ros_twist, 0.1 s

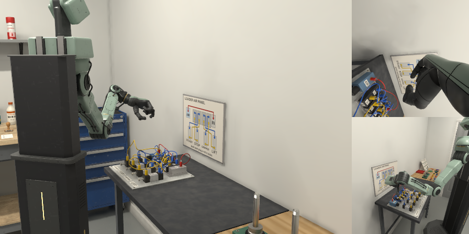R 700 -116 256, -37 -62 -69, 78 -62 13, 12, tips 22 34 129, 23 79 131, 8 52 89, -13 49 79. Base. Camera -1187 -768 651, 95 24 -19, 25 -97 0

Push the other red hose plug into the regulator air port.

finished: true
